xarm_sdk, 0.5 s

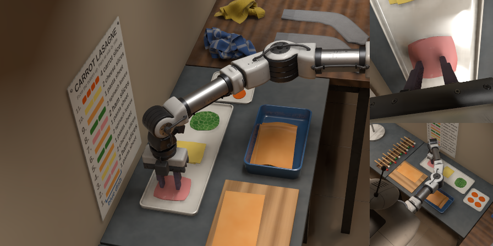R 857 250 825, -2 -2 -100, -100 -3 2, 34. Base. Camera 403 1284 1980, 27 -72 -64, -96 -28 -9
arm.set_servo_cartesian([856.5, 250.0, 824.8, 179.1, -1.3, -88.1])
arm.set_gripper_position(266)
base.move(0.0, 0.0, 0.0)

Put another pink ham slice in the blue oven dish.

arm.set_servo_cartesian([856.4, 249.2, 815.8, 179.0, -1.2, -88.0])
arm.set_gripper_position(188)
